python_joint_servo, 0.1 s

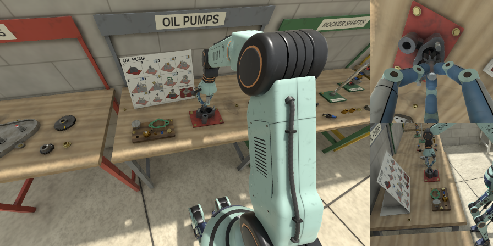R joints 6 28 83 1 59 2, 541 -55 114, 0 0 -100, 99 -15 0, 7, tips 0 -11 146, 11 6 146, -10 6 146. Torso joints 243. Base. Camera 47 191 633, 59 -16 -79, -25 -97 0
arm.servo_j([0.100, 0.496, 1.447, 0.018, 1.033, 0.042])
arm.gripper.move(0.007)
arm.move_thumb(0.000, -0.011, 0.146)
arm.move_index(0.011, 0.006, 0.146)
arm.move_middle(-0.010, 0.006, 0.146)
torso.move(0.243)
base.move(0.000, 0.000, 0.000)

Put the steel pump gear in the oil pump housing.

arm.servo_j([0.100, 0.494, 1.450, 0.018, 1.032, 0.051])
arm.gripper.move(0.012)
arm.move_thumb(0.000, 0.009, 0.134)
arm.move_index(-0.015, -0.009, 0.127)
arm.move_middle(0.015, -0.008, 0.127)
